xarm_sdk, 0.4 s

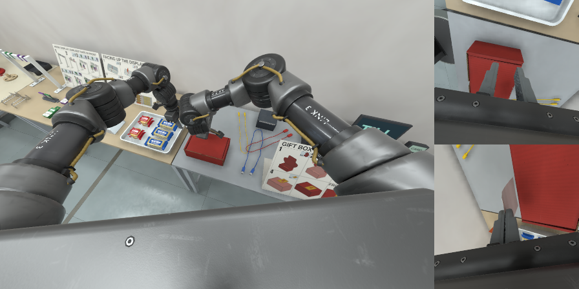R 579 -3 209, 56 -16 -82, -76 31 -58, 0. L 635 137 184, -3 -14 -99, 92 -40 3, 29. Base. Camera 118 -6 796, 52 -5 -86, -9 -100 0
right.set_servo_cartesian([579.3, -2.5, 208.6, -144.7, 3.1, -110.0])
right.set_gripper_position(1)
left.set_servo_cartesian([634.8, 137.4, 184.3, 178.2, 8.1, 66.3])
left.set_gripper_position(220)
base.move(0.0, 0.0, 0.0)

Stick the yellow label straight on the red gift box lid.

right.set_servo_cartesian([578.7, -2.2, 194.5, -144.7, 3.2, -110.0])
right.set_gripper_position(10)
left.set_servo_cartesian([634.8, 137.4, 184.2, 178.2, 8.1, 66.3])
